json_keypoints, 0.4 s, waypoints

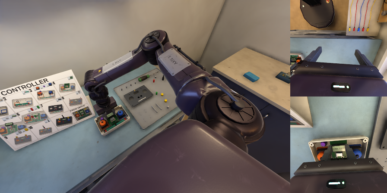R 500 -153 34, 0 0 -100, -17 -99 0, 43. L 336 280 232, 0 0 -100, 24 97 0, 110. Base. Head -46 52. Camera 105 -53 651, 43 -45 -78, -72 -70 0
{"right": {"points": [500.3, -153.5, 153.7, 505.6, -122.6, 33.7, 494.8, -184.4, 33.7]}, "left": {"points": [336.0, 279.7, 352.3, 351.5, 342.8, 232.3, 320.0, 216.7, 232.3]}, "base": [0.0, 0.0, 0.000], "head": [-0.800, 0.900]}

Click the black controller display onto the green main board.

{"right": {"points": [499.8, -154.0, 143.9, 504.1, -128.0, 23.9, 495.0, -180.1, 23.9]}, "left": {"points": [337.4, 279.6, 352.1, 352.8, 342.6, 232.0, 321.3, 216.5, 232.1]}, "base": [0.0, -0.1, 0.000]}
